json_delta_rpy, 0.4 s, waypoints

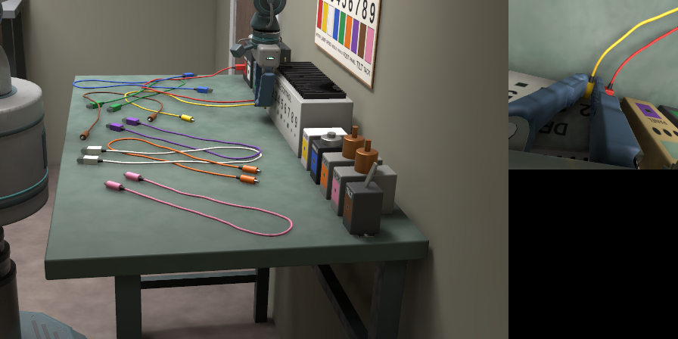R 647 -187 44, 1 7 -100, 26 96 7, 10. Base. Camera -102 -1679 520, 41 84 -36, 90 -43 4

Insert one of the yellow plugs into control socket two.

{"arm": {"position": {"x": 11.0, "y": -2.5, "z": 1.9}, "rotation": {"roll": -0.2, "pitch": -0.7, "yaw": 0.2}, "grip": 0.00}, "base": {"forward": -0.1, "left": 0.0, "turn_left": 0.0}}
